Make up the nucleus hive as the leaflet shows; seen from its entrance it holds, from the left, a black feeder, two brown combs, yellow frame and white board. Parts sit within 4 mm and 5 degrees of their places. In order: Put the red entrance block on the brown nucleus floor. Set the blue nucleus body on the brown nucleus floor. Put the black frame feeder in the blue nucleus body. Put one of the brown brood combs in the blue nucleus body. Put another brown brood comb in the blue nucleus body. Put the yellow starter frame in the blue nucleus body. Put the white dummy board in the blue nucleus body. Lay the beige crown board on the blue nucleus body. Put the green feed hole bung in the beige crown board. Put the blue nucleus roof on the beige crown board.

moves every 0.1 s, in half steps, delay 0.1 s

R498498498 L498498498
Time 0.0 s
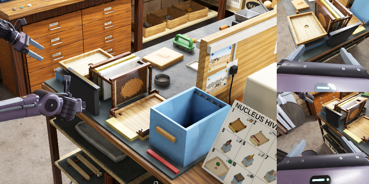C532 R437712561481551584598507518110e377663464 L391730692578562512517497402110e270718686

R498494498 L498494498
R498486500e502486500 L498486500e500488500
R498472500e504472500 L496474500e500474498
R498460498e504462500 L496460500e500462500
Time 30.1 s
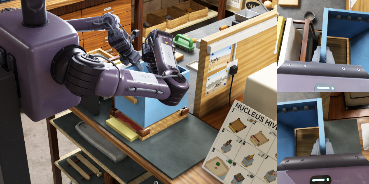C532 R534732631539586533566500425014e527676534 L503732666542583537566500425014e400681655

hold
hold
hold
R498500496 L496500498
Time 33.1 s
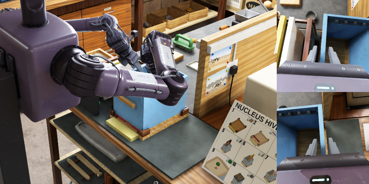C532 R534730631539585535567500426035e527675534 L503730666542583538567500426035e400681656

R499438490502478500500e524460481 L472466497498480500500
R502440480504468500500e536446456 L460474498496470500500e513474511
R508448463506466497500e539454432 L453482497496466500500e513428525
R511458451506464499500e532474416 L451486497496464500500e511394531
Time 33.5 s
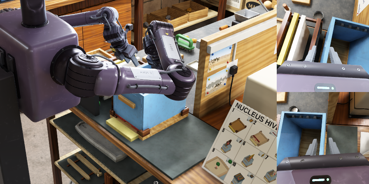C532 R535717627532584545581501441035e534666525 L495724666534584543580498440040e402673659

R514466440506464499500 L446494499496464502500e512392523
R516468436506464499500 L444500502496464502500e515408511
R516470436504464500500 L446506501496462500500e517424504
R514470438504464500500 L446508501494464501500e514438503
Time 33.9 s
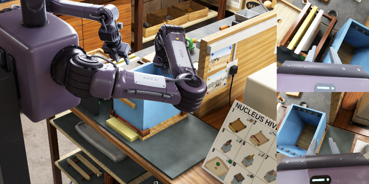C532 R539710614519582555594502466035e538663503 L484724666521585549594497465040e403652662

R514468438506464497500 L446510499494464503500e516450496
R514468436506464497500 L446512499496464502500e519454494
R514468436506464499500 L448512499496464500500e516458494
R514470436506464499500 L447512497496464500500e512468495
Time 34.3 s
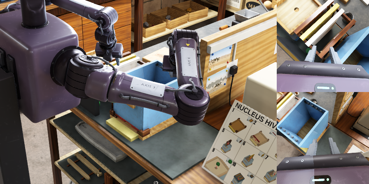C532 R543702598502579562600501496035e536661484 L471727667506587549600496495040e405642662

R512470440506466499500 L447510497496464500500e510474495
R510476443504468500500 L446512499496464500500e506480495
R508478459502476500500 L446512499496464500500e500482498
R504484476502486500500 L446512499494466501500e500488498
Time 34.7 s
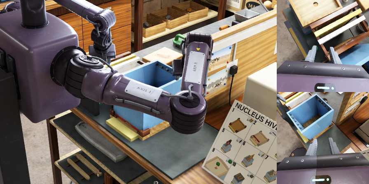C532 R545698588490577563599500516035e533657473 L461730666494588547598496519040e405636661

R501494488 L446512499494466501500e496488498
R498498496500498500500 L445514498496464500500e498492498
L447512497496464500500e494498501
L447510497496466500500e490498501
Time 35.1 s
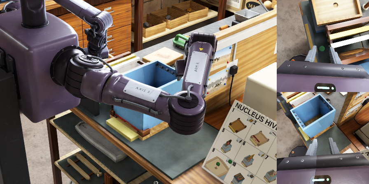C532 R545697587488576563598500519035e532656472 L450733666482590540589498545040e403634661

L449510497496466500500e494492499
L453510497496468500500e494490499
L466508497496478500500e498492498
L478504498498486500500e502492498
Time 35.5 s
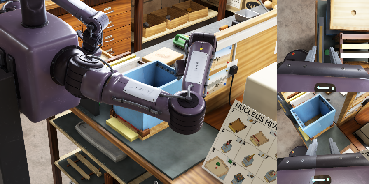C532 R545697587488576563598500519035e533656472 L440735666473591532577500564040e400632661

R498500498 Le506494497
hold
hold
L498500498
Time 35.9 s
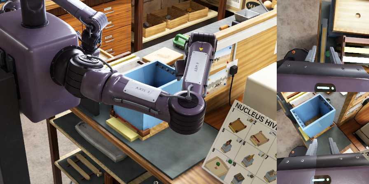C532 R545697587488576563598500519035e533657472 L439735666472591532575500566040e400631661

L498500498500500500500
hold
L498502498
L498512498
L500522500
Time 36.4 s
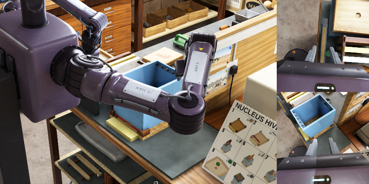C532 R545697587488576563598500519035e533657472 L440737666472591532575500566040e401632661

L500532500
L498534500
L498530500
L498524500
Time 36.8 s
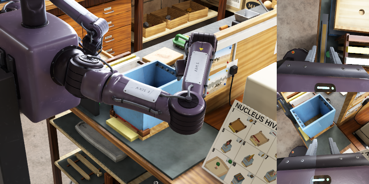C532 R545697587488576563598500519035e533657472 L440744666472591532575500566040e404636661

L498516498
L498506498
L498502498
L498500498500498500500
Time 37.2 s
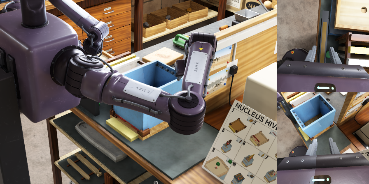C532 R545697587488576563598500519035e532657472 L440746666472591532575500566040e405637661

hold
L498498500500500500460
hold
hold
hold
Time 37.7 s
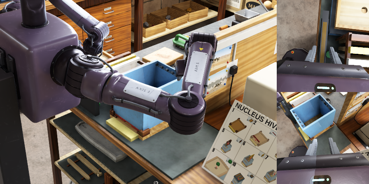C532 R545697587488576563598500519035e532657472 L440746666472591532575500566038e405637661

hold
hold
L498500498
hold
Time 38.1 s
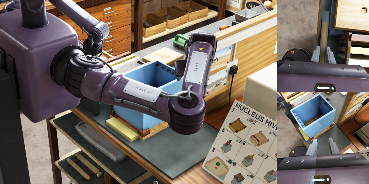C532 R545697587488576563598500519035e532657472 L440746666472591532575500566018e405637661

L498492498
L498478498
L498456500
L498430498e487458493
L498410496e488432485
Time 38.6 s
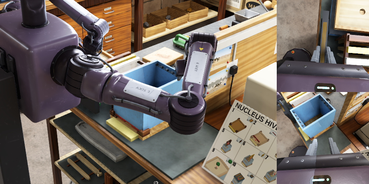C532 R545697587488576563598500519035e532657472 L440737666472591532575500566018e402632661

L496400498e489414475
L498394498e490406465
L498394498e488412459
L500396498e486420457
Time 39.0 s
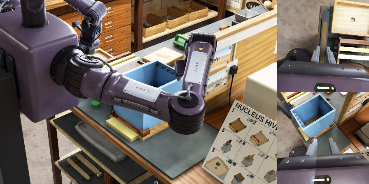C532 R545697587488576563598500519035e532657472 L440718666472591532575500566018e398613654

L500400500500502500500e487426453
L506408499500506500500e490440457
L512424499500510500500e500450458
L520440500502516500500e510456461
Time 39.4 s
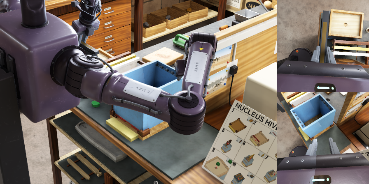C532 R545697587488576563598500519035e533657472 L442695666474591532578500563018e394599644

L530456499502520500500e515470472
L538472496500526500500e518486484
L544486498500532500500e523494490
L548494497500534500500
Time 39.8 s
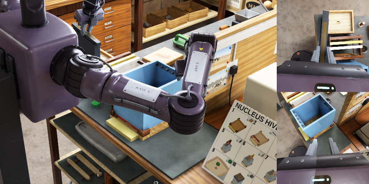C532 R545697587488576563598500519035e533656472 L450689665480591537589500546018e396594639

L550498497500536500500
L550498495500536498500e521508504
L548498495500536498500
L548498495500536500500
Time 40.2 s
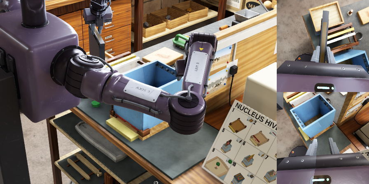C532 R545697587488576563598500519035e533657472 L462689665491591541598500521018e400595639

L550498495500536500500
L552500495500536498500
L552498495502536498500e517516512
L550498495500534500500e518518514
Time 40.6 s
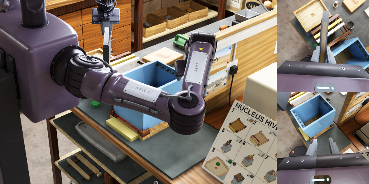C532 R545697587488576563598500519035e533656472 L472689664501591542600500496018e403596640

L548498495500534500500e517518512
L550498495500536498500e516520516
L548498493500536498500e514520515
L548498493500536500500e517518512
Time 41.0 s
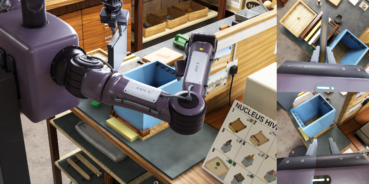C532 R545697587488576563598500519035e532656472 L485689663514591540594500466018e406600643

L550496493500536500500e518522514
L550496493500536498500e517522512
L550498493500536498500
L548498493500534498500
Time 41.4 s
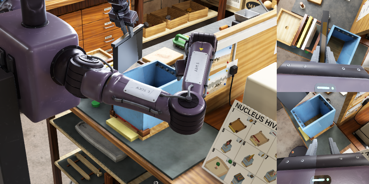C532 R545697587488576563598500519035e532657472 L497689661524591534581500442018e409603645

L545498491500532500500
L535498492500528500500
L523498494500520498500
L510496497500510498500e509512507
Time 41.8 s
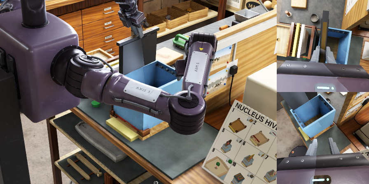C532 R546697587488576563598500519035e532656472 L505689660530591529569500427018e412605645

hold
L496498500
hold
hold
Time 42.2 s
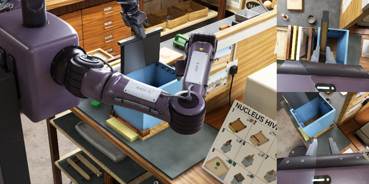C532 R545697587488576563598500519035e532656472 L506689660531591528567500425018e412606646

L496510500
L496524500
L496542500
L498558500500502498500
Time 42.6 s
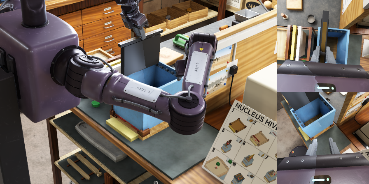C532 R545697587488576563598500519035e532656472 L507694660532591528567500426018e413608647

L498570500e518546522
L496574498e519556524
L496576498e519562524
L496576498e520556518
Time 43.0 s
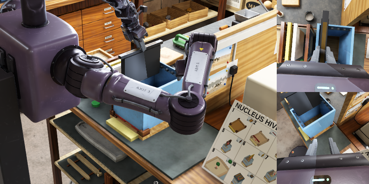C532 R545697587488576563598500519035e532656472 L507709660532591528566499425018e416619652

L496572498e520554514
L498564498e516558515
L496546498e511546511
L496526498e510524503
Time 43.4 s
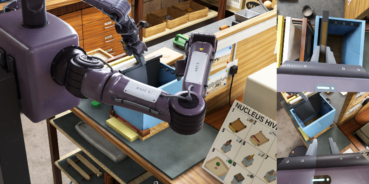C532 R545697587488576563598500519035e532656472 L507724660532591528566499425018e418630655

L496510500
L496502498
hold
hold
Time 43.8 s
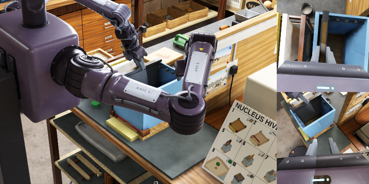C532 R545697587488576563598500519035e532657472 L507727659532591528566499425018e419631655

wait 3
L496496502
hold
L496498500
hold
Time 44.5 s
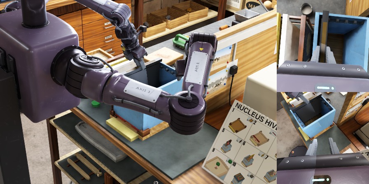C532 R545697587488576563598500519035e532657472 L507727660532591528566499425018e419630655

hold
L496500498
L496502498
L498506498500498500500
L498508496
L496510496
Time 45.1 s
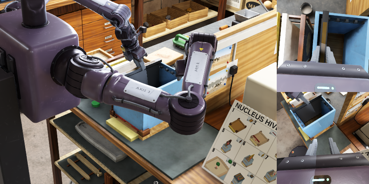C532 R545697587488576563598500519035e532657472 L507728660532591528567499425018e419631655

L496512498
L496514500
L496512500
L496508500
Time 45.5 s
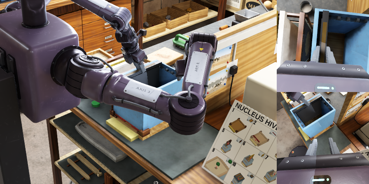C532 R545697587488576563598500519035e532657472 L507731659532591528567499425018e420633656

L496504500
hold
hold
hold
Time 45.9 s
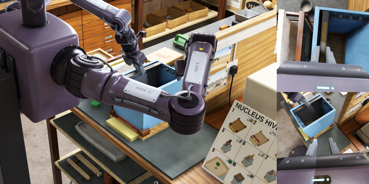C532 R545697587488576563598500519035e532657472 L507732660532591528567500425018e420634656

L498498498500500500510
L498498498500500500504
L498496498
L500492498
L500486498
L496478502
L489470511502500498518
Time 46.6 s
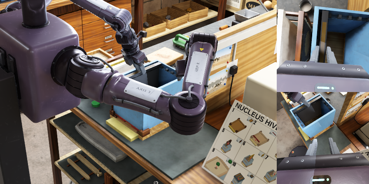C532 R546697587488576563598500519035e532656472 L507730659532591528567499425022e420632655

L477470527502500498500
L465472550504500498500
L455476573504500498500e440506520
L454492577504500496500e440518520
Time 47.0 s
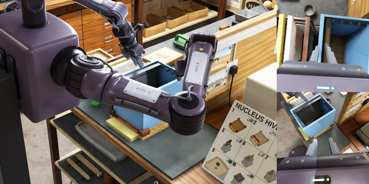C532 R545697586488576564598500519035e532656472 L502725667533590529566500425022e410631659

L458514565504500496500
L470534541
L488542517
L496536502
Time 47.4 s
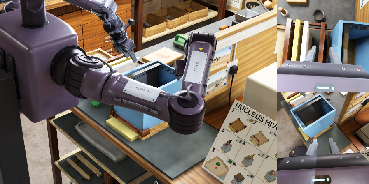C532 R545697587488576563598500519035e532657472 L495730680535588531566500425040e403636661

hold
hold
L496498498
hold
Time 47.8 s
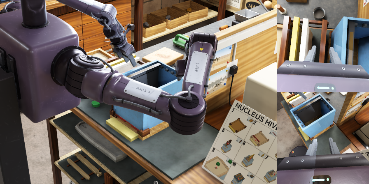C532 R546697587488576563598500519035e532657472 L495733680535588531566500425040e403637661

hold
hold
hold
hold
